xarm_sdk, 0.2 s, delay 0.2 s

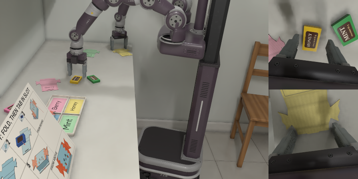R 468 -286 12, 1 -1 -100, 75 66 0, 94. L 534 288 38, 0 0 -100, -100 -4 0, 70. Base. Camera -60 1625 712, 18 -87 -46, -97 -23 7
right.set_servo_cartesian([468.1, -285.8, 12.1, -180.0, 0.5, 131.6])
right.set_gripper_position(849)
left.set_servo_cartesian([533.7, 288.4, 38.3, 179.8, 0.0, -87.9])
left.set_gripper_position(633)
base.move(0.0, 0.0, 0.0)

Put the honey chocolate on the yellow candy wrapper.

right.set_servo_cartesian([468.2, -285.1, 12.2, -180.0, 0.3, 131.6])
right.set_gripper_position(615)
left.set_servo_cartesian([534.5, 287.9, 38.1, 179.8, 0.1, -87.9])
base.move(0.1, 0.0, 0.0)
